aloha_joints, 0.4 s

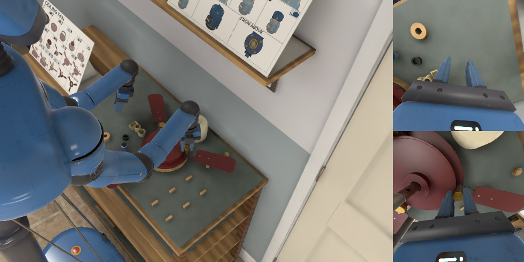R joints -18 31 61 0 -92 141, 591 -54 898, 0 0 -100, 83 -56 0, 24. L joints 8 21 74 -11 -107 -43, 506 312 888, -24 15 -96, 54 84 -1, 38. Torso joints 776. Base. Camera -131 -797 2284, 45 44 -78, 75 -66 6
[0.131, 0.366, 1.284, -0.190, -1.870, -0.743, 0.40, -0.306, 0.537, 1.072, 0.001, -1.609, 2.468, 0.26, 0.776, 0.000, 0.000, 0.000]

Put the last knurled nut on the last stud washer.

[0.131, 0.366, 1.284, -0.190, -1.870, -0.743, 0.40, -0.306, 0.538, 1.071, 0.001, -1.610, 2.926, 0.42, 0.776, 0.000, 0.000, 0.000]
